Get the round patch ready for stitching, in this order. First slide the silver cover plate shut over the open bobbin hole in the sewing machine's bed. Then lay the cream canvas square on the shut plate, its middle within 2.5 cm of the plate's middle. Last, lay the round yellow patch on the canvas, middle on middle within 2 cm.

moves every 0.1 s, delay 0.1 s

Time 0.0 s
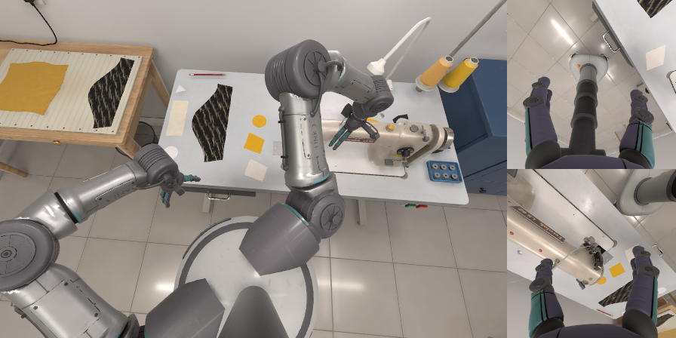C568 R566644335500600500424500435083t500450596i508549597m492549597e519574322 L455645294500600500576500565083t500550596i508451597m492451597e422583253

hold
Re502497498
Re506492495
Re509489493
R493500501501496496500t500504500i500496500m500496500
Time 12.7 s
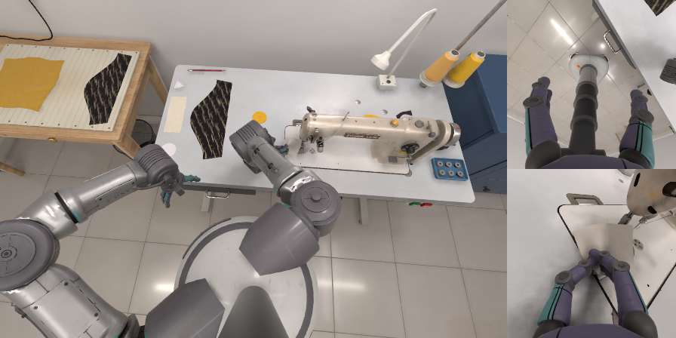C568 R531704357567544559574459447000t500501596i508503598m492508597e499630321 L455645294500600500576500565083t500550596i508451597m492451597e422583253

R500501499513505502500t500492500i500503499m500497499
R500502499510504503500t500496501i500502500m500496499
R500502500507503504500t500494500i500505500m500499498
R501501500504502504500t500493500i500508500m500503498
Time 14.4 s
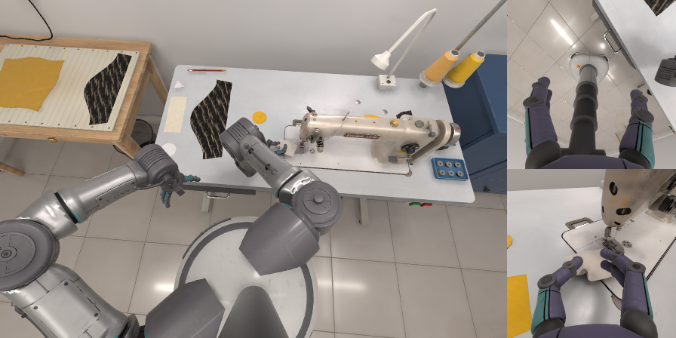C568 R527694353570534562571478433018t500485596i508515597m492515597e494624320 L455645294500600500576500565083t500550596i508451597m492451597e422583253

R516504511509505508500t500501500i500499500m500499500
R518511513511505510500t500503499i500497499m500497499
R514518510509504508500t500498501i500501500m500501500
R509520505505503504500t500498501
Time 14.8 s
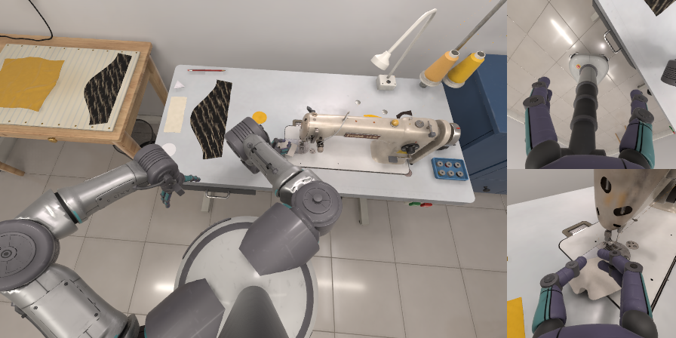C568 R532696357570534562568494427011t500489595i508512596m492512596e497626321 L455645294500600500576500565083t500550596i508451597m492451597e422583253

R504517502502501502500i500501501m500501501
R501512501
R501506501
R503503501
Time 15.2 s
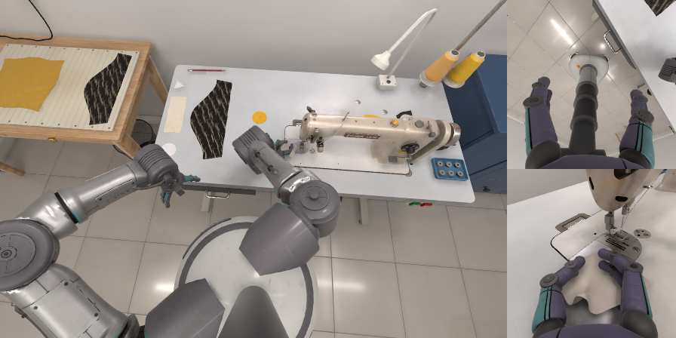C568 R535703359570534562566500425014t500487596i508512597m492512597e501634320 L455645294500600500576500565083t500550596i508451597m492451597e422583253

R506503502
R508503503
R507502503
R506502503m500504502
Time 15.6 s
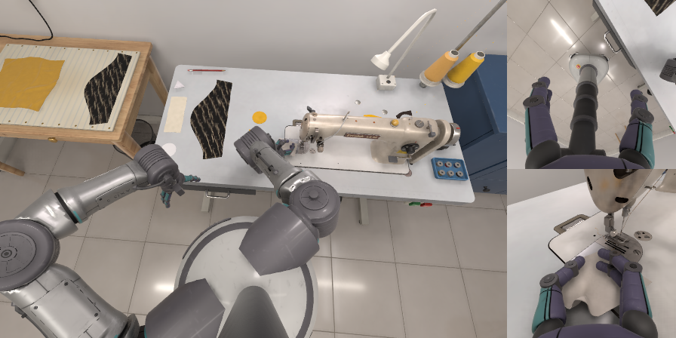C568 R537703360570534562566500425012t500487596i508512597m492509595e502634321 L455645294500600500576500565083t500550596i508451597m492451597e422583254

Rm500505502
Rm500506503
R501498499m500507503
R500493499
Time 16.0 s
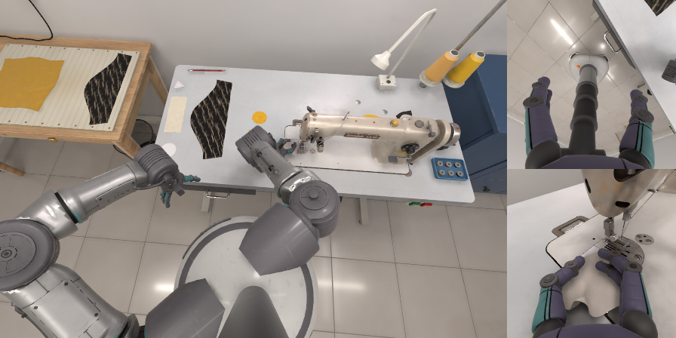C568 R538703361570534563566500425012t500487596i508512597m492509595e503635321 L455645294500600500576500565083t500550596i508451597m492451597e422583254

R497485496m500506501
R493479491m500499499e489477504
R486478483e485476501
R482482477m500497499e483480496
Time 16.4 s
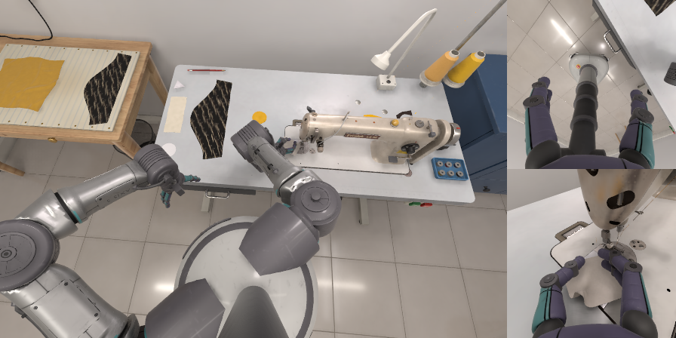C568 R537697359570534562566500425015t500487596i508512597m492516598e500628322 L455645294500600500576500565083t500550596i508451597m492451597e422583253

R487490483
hold
Rm500499500
R500499500
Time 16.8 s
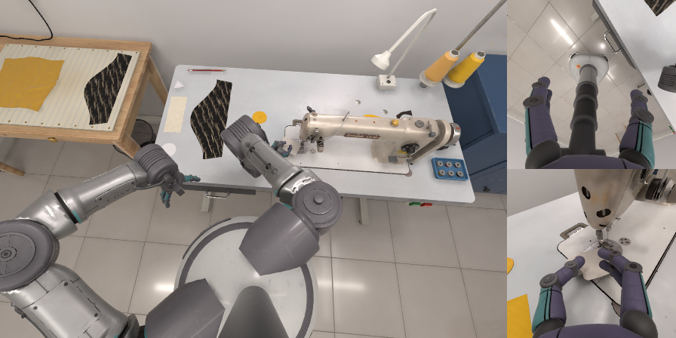C568 R532693353570534562567500425014t500487596i508512597m492513597e495623321 L455645294500600500576500565083t500550596i508451597m492451597e422583254

hold
hold
R493501509499495499500t500499500i500501500m500501500
R486502518499489497500t500496500i500504500m500504500
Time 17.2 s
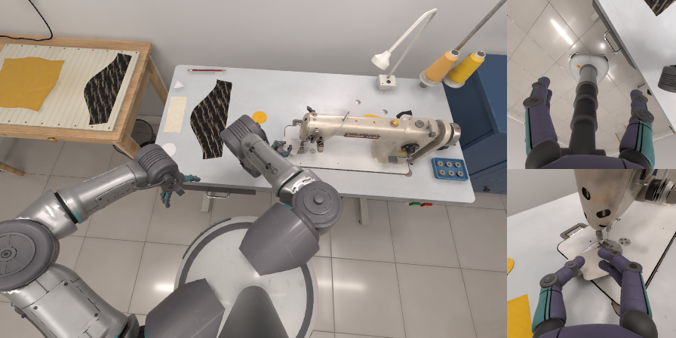C568 R532693352570534562566500425014t500487596i508512597m492512597e495623321 L455645294500600500576500565083t500550596i508451597m492451597e422583253

R482502524498485496500
R480503528497483495500m500503500
R478503530497482495500
R477502530497482496500
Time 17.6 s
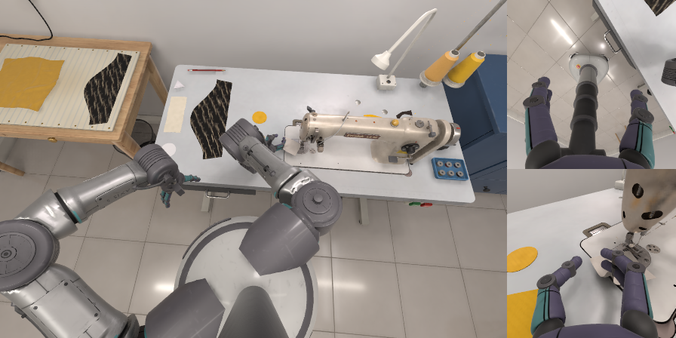C568 R524694362559533574580494440021t500484596i508516597m492516597e494625319 L455645294500600500576500565083t500550596i508451597m492451597e422583253

R478502530497482496500
R478502530498482495500
R478502530498482495500e508509502
R479502529497482496500e510509504
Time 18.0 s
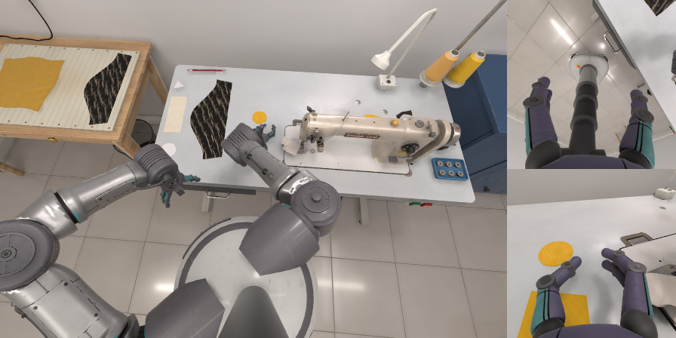C568 R516695374542533585591487460022t500483596i508516597m492516597e495629319 L455645294500600500576500565083t500550596i508451597m492451597e422583253

R483502524498485497500
R487501518499489497500
R492500510499494498500
hold
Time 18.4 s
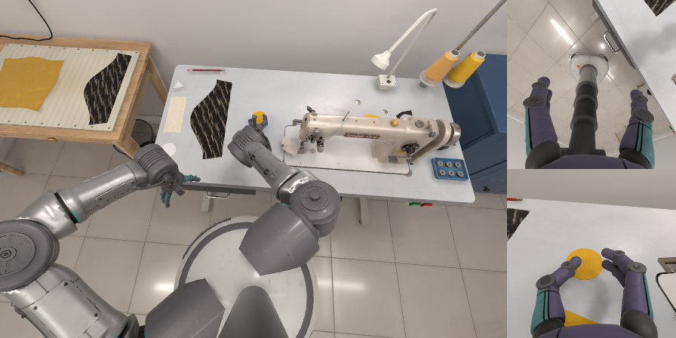C568 R506695386522534592597480484022t500483596i508516597m492516597e498632320 L455645294500600500576500565083t500550596i508451597m492451597e422583253

R500500500
hold
L500500500
L500502500
Re498499502 L500504500e500504500
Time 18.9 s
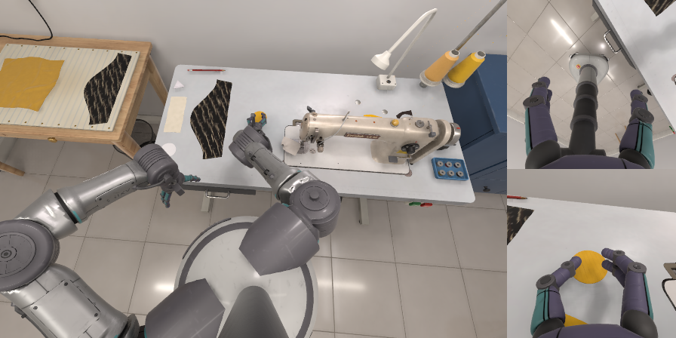C568 R506696387520534592597479486022t500483596i508516597m492516597e499633320 L455645294500600500576500565083t500550596i508451597m492451597e422583253

R500500500 L500504500
hold
hold
hold
R500508499500499500500
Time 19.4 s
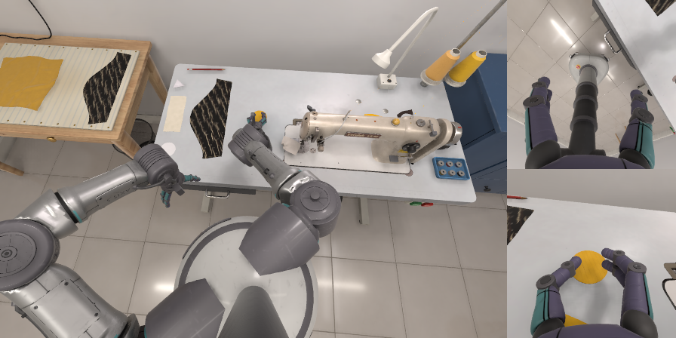C568 R506694387520534592597479486022t500483596i508516597m492516597e498631320 L455645294500600500576500565083t500550596i508451597m492451597e422583254

R500516499
R500518499
R500515500
R500512500
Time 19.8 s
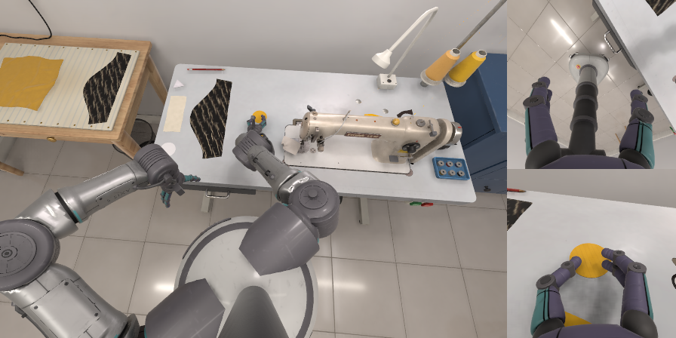C568 R505700387520534592597479487022t500483596i508516597m492516597e501637319 L455645294500600500576500565083t500550596i508451597m492451597e422583254

R500509499t500502500i500498500m500498500
R500505499499499498500t500505500i500494500m500494500
R501504499498498495500
R501504500496497492500t500504501i500494500
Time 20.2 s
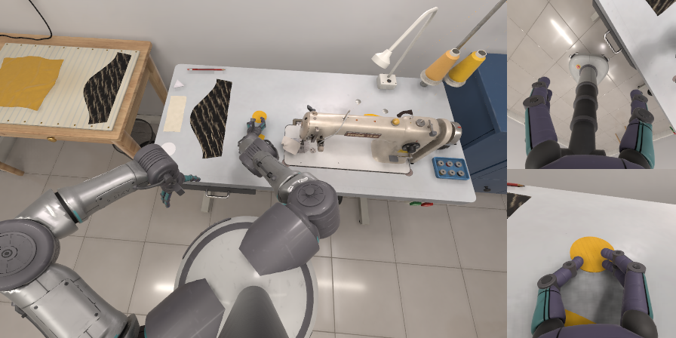C568 R505703387519534592597479487018t500486596i508515597m492516597e505643317 L455645294500600500576500565083t500550596i508451597m492451597e422583254

R501504500493496490500t500503501i500494500m500493499
R501503499490495489500t500503501i500494500m500492499
R501503499487494489500t500502501i500494500
R501502500486493489500t500502502i500494500m500492499
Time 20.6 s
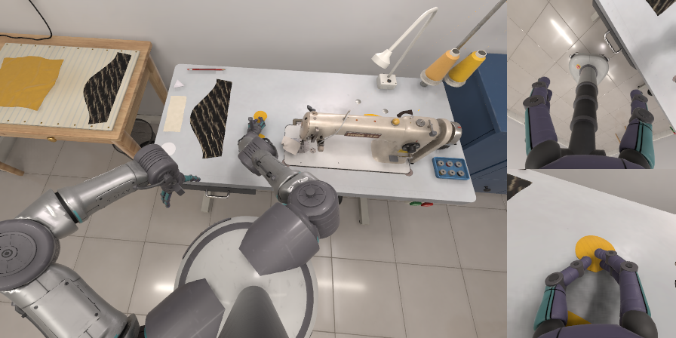C568 R505703387519538590594465495004t500495594i508508597m492513598e504641318 L455645294500600500576500565083t500550596i508451597m492451597e422583254

R501502500486493489500t500501502i500494500m500492499
R501502500487492488500t500501502i500494500m500492499
R501502500488492489500t500502501i500493499m500491499
R501502500491494492500t500502501m500493498
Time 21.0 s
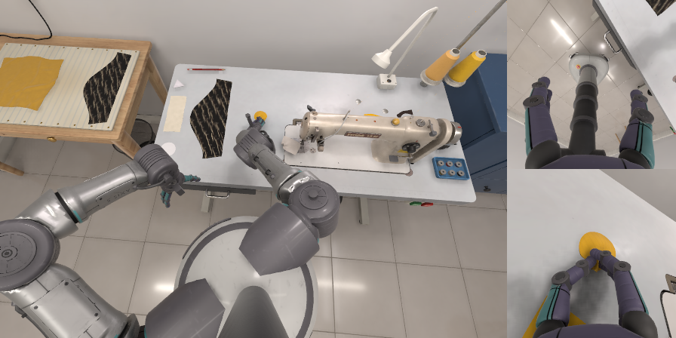C568 R505703387517551584586451512000t500500595i508504598m492511598e501635320 L455645294500600500576500565083t500550596i508451597m492451597e422583254

R501502500494496495500t500502499i500492496m500491497
Rt500507496i500488494m500487495
Rt500510493i500485492m500484493
R501498500501500500500
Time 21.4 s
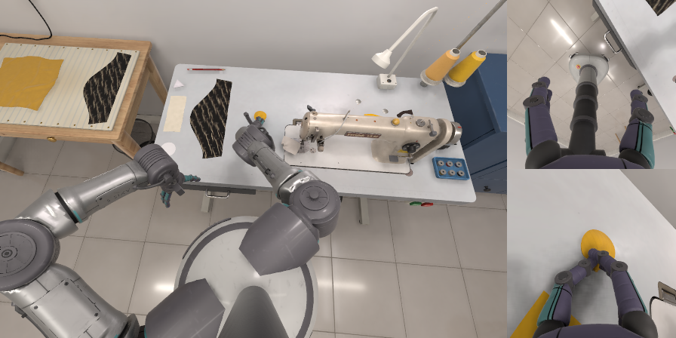C568 R505703387517557580581445522000t500502595i508502598m492510598e501633321 L455645294500600500576500565083t500550596i508451597m492451597e422583254

R500492499502500500500t500505497i500491496m500488496
R500485499504500500500t500505497
R500480500506500499500t500507497i500493496m500490496 L500500499
R500479500507500498500t500508495i500492495m500489495e492484502
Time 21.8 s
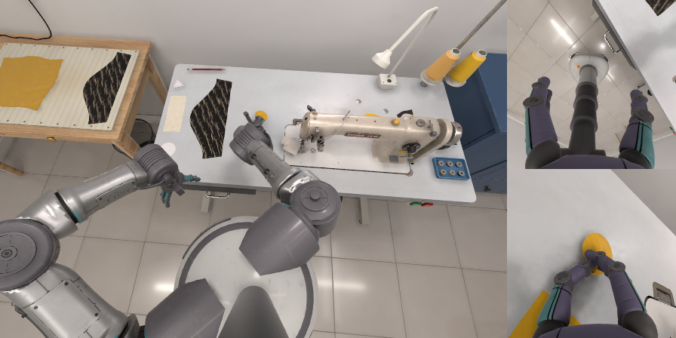C568 R505700387517555582580444521000t500501595i508498597m492507598e499630321 L455645294500600500576500565083t500550596i508451597m492451597e422583253

R500481500506500498500t500509495i500491495m500488495
R501488500504500499500t500510494i500490495m500487494
hold
hold
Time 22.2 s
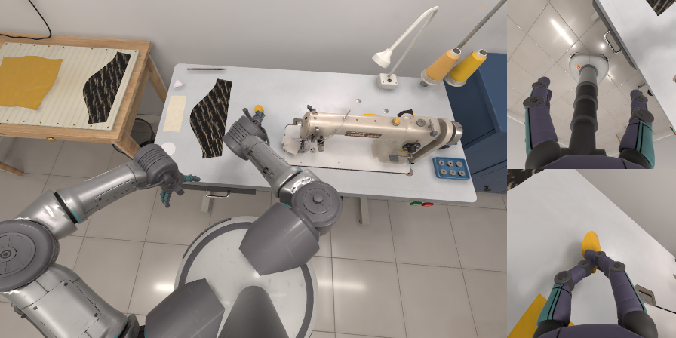C568 R505692387518547586579441516000t500502595i508498597m492507598e496624321 L455645294500600500576500565083t500550596i508451597m492451597e422583253

Ri500490494
R501500498500501500500
R506499492500506500500
R512499485500511500500
R516498480500515500500
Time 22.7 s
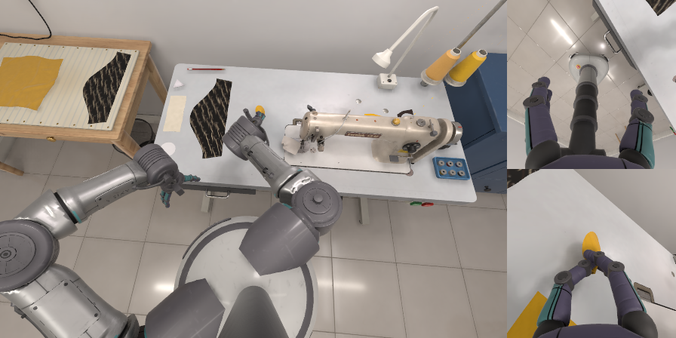C568 R506692386521547586580441513000t500502595i508497597m492507598e495624321 L455645294500600500576500565083t500550596i508451597m492451597e422583253

R520498477500517500500
R521498476500518500500
R521498475500519500500
R521497475500519500500e501491503
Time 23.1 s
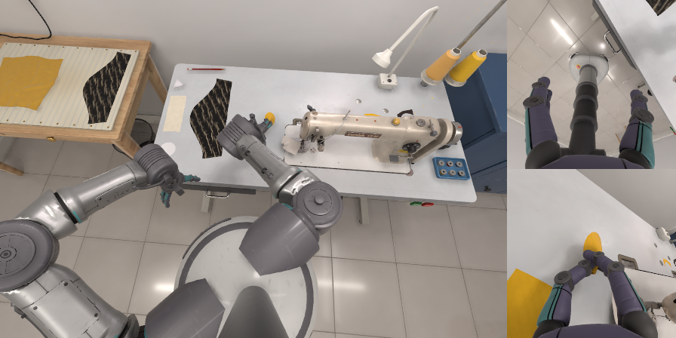C568 R514691376540547579581441494000t500502595i508497596m492507598e493621320 L455645294500600500576500565083t500550596i508451597m492451597e422583253

R521497475500518500500i500492495
R523498474500517500500
R525500472500516500500
R526507470500510500500
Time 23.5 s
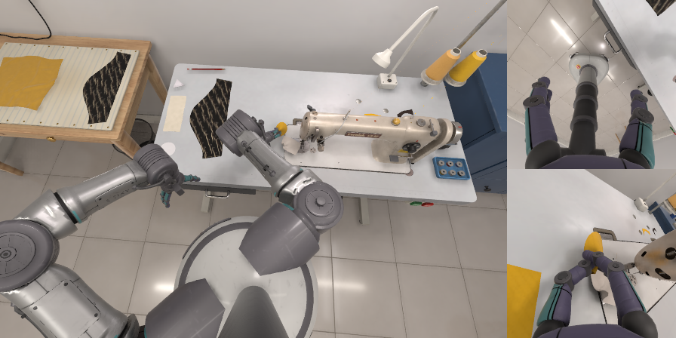C568 R524691365560547565576441473000t500502595i508496596m492507598e493617321 L455645294500600500576500565083t500550596i508451597m492451597e422583253

R525513471500504500500
R517519481
R507521492
R502514498
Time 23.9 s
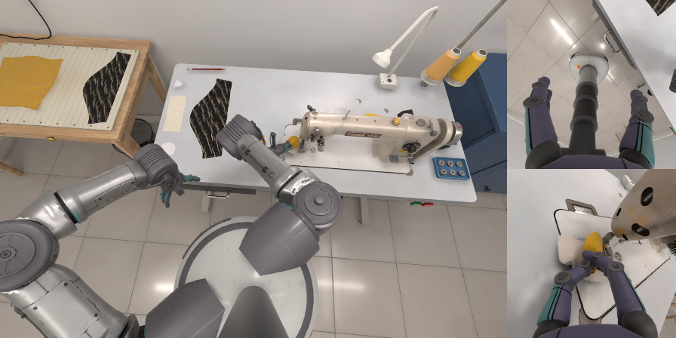C568 R534696354565547559573441466000t500502595i508496595m492507598e493622320 L455645294500600500576500565083t500550596i508451597m492451597e422583253

hold
hold
hold
R498501502
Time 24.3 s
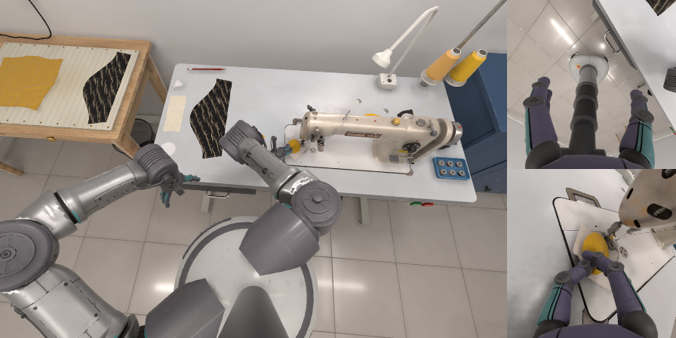C568 R534699354565547559573441466000t500502595i508496595m492507598e494626319 L455645294500600500576500565083t500550596i508451597m492451597e422583253

R497502504500501501500
R497502505501503506500
R497502505503506511500i500493496
R499502502509507509500t500504497i500499498m500492496e505500504
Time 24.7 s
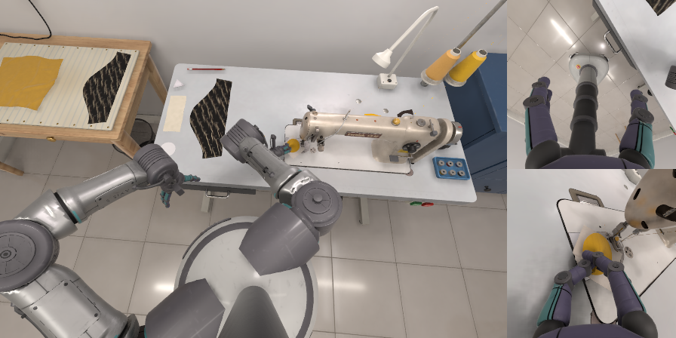C568 R533700356564550558575446463000t500502595i508496595m492507598e494625320 L455645294500600500576500565083t500550596i508451597m492451597e422583253

R500502500514507505500t500493500i500509501m500500498
R500501499516507502500t500485501i500517501m500506499
R499501499516507502500t500484501m500508499
R500500499515506502500t500483502m500507500
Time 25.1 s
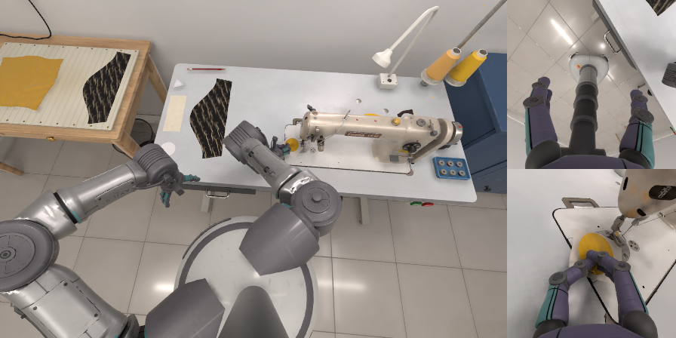C568 R533700356567543560574461446000t500495595i508504596m492509597e495627320 L455645294500600500576500565083t500550596i508451597m492451597e422583253

R500499499514504501500t500493501m500504500
R500499499509503501500t500499500m500501500
hold
Ri500501500
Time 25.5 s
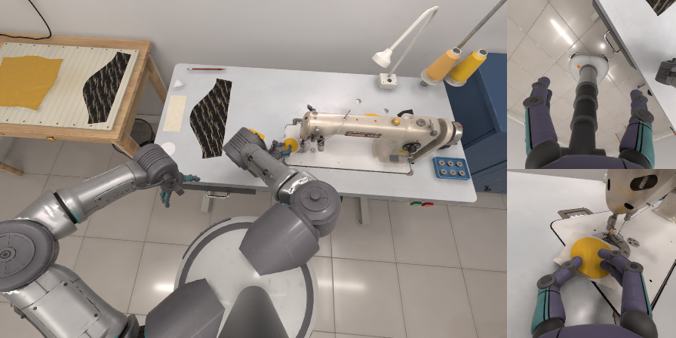C568 R533700356570535563571472436017t500485596i508512596m492514596e495631318 L455645294500600500576500565083t500550596i508451597m492451597e422583253

Rt500501500
R500499500
R500495500
R499490499t500497500i500503500m500502500
R494481496501500501500t500494500i500506500m500506500
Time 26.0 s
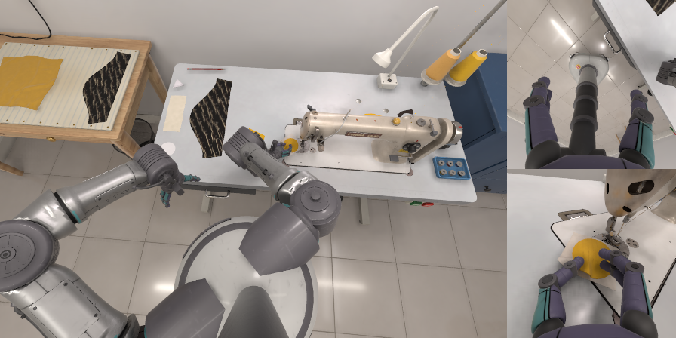C568 R533699356570535562571472436016t500486596i508513596m492514596e495631318 L455645294500600500576500565083t500550596i508451597m492451597e422583253

R486474492503501502500t500491500i500509500m500509500
R478480482506503505500t500489500i500511500m500511500
R472490472509504507500t500488500i500512500m500512500
R469495467510505508500t500488500i500512500m500512500e483493484
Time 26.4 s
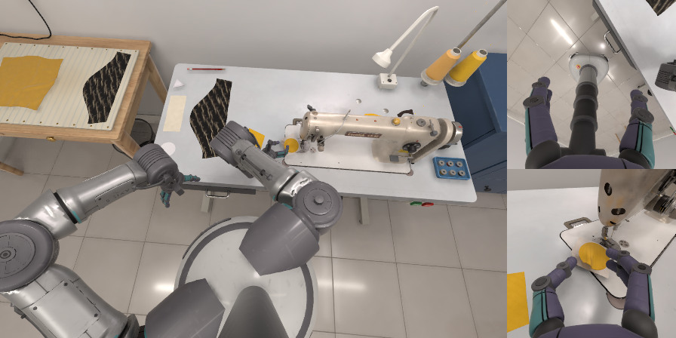C568 R526691350570535563571480432034t500476596i508522597m492523597e489622316 L455645294500600500576500565083t500550596i508451597m492451597e422583253

R469497466510505509500e488493488
R475498472508504508500e494496494
R481499479506503506500e498498498
R490499488503502503500
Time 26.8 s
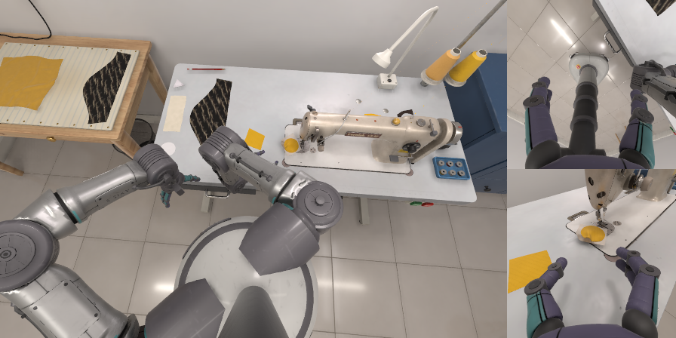C568 R514690337570535563568497427054t500467596i508532597m492532597e483619311 L455645294500600500576500565083t500550596i508451597m492451597e422583253

hold
R500500500
hold
R500500500
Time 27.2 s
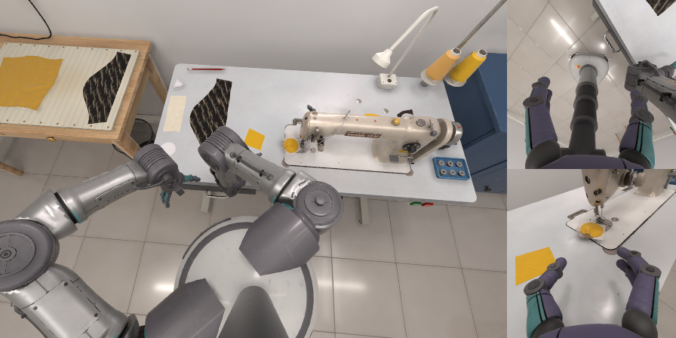C568 R512690335570535563567500426055t500466596i508532597m492533597e483619311 L455645294500600500576500565083t500550596i508451597m492451597e422583253

hold
hold
hold
hold
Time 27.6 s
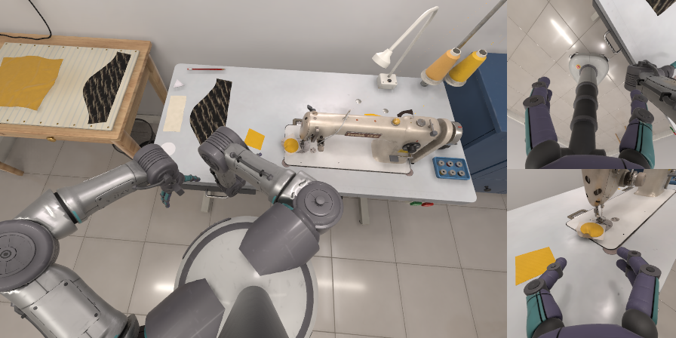C568 R512690335570535563567500426055t500466596i508532597m492533597e483619311 L455645294500600500576500565083t500550596i508451597m492451597e422583253

hold
hold
hold
hold
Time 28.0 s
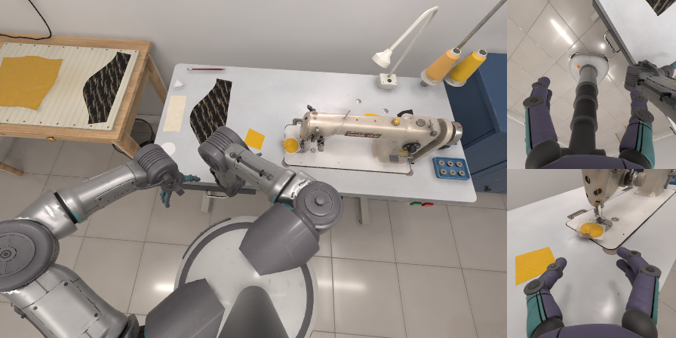C568 R512690335570535563567500426055t500466596i508532597m492533597e483619311 L455645294500600500576500565083t500550596i508451597m492451597e422583253

done
